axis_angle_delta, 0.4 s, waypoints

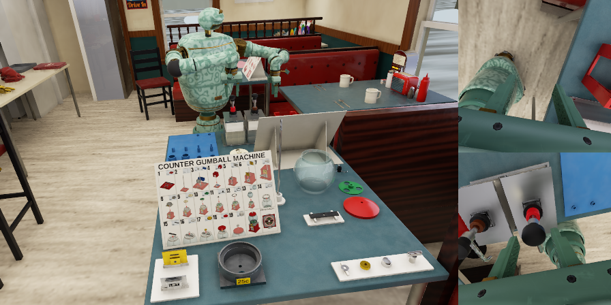R 471 -115 269, -10 6 -99, -49 -87 -1, 48. L 413 265 179, 0 0 -100, 87 -49 0, 56. Base. Camera 1827 -1095 778, -73 51 -46, 59 81 -4

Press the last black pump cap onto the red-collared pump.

right position: -3.8 2.1 4.8; rotation: -0.59 -0.81 0.00 4.3
left position: 0.0 0.0 0.0
base: 0.0 0.0 0.0
